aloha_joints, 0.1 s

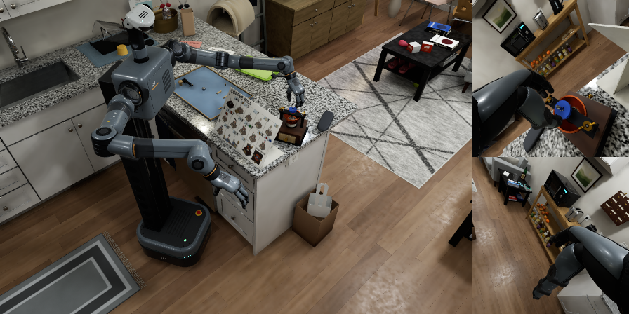R joints 52 93 -52 98 86 -51 19, 627 -446 399, 0 0 -100, 100 7 0, 96, tips 16 -13 122, 29 106 123, 6 107 124, -18 107 121. L joints 41 47 -18 60 72 -66 -37, 695 407 239, 0 1 -100, -83 56 0, 52, tips 17 -12 124, 27 -81 124, 6 -81 125, -13 -40 66. Torso joints 925. Base. Camera 948 -1251 1494, -24 66 -71, 95 32 -2
[0.722, 0.823, -0.315, 1.045, 1.265, -1.150, -0.644, 0.54, 0.017, -0.012, 0.124, 0.027, -0.081, 0.124, 0.006, -0.081, 0.125, -0.013, -0.040, 0.066, 0.910, 1.616, -0.911, 1.705, 1.501, -0.891, 0.340, 1.00, 0.016, -0.013, 0.122, 0.029, 0.106, 0.123, 0.006, 0.107, 0.124, -0.018, 0.107, 0.121, 0.925, 0.000, 0.000, 0.000]

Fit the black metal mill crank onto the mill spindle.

[0.722, 0.823, -0.315, 1.044, 1.266, -1.150, -0.645, 0.55, 0.017, -0.012, 0.124, 0.027, -0.081, 0.124, 0.006, -0.081, 0.125, -0.013, -0.041, 0.066, 0.909, 1.616, -0.911, 1.706, 1.501, -0.890, 0.341, 1.00, 0.017, -0.012, 0.122, 0.029, 0.107, 0.123, 0.006, 0.107, 0.124, -0.018, 0.107, 0.121, 0.925, 0.000, 0.000, 0.000]
